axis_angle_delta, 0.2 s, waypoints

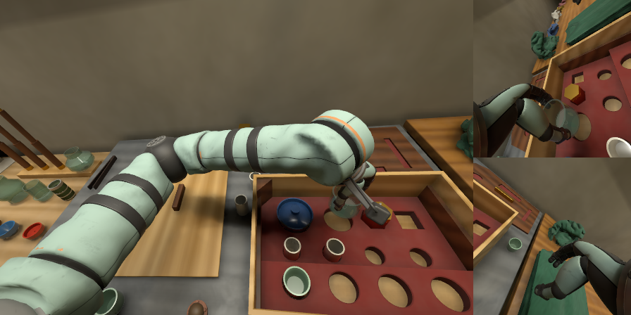R 520 -362 172, 0 -1 -100, 100 0 0, 46, tips 13 10 104, 18 69 105, 3 69 105. L 512 -30 119, -1 0 -100, -86 51 1, 52, tips 13 -8 105, 18 -71 105, 3 -72 105. Base. Head 25 28. Camera 234 37 466, 62 38 -68, 41 -90 -13

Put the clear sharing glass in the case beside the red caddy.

right position: 0.0 0.0 0.0; rotation: -0.89 0.45 0.07 0.1; thumb: 0.0 0.0 0.0; index: 0.0 0.0 0.0; middle: 0.0 0.0 0.0
left position: 0.0 -0.2 -3.0; rotation: 0.26 0.11 -0.96 0.5; gripper: 3.7; thumb: 0.1 -1.2 -0.1; index: -0.1 0.9 0.0; middle: 0.0 0.5 0.0
base: 0.0 0.0 0.0
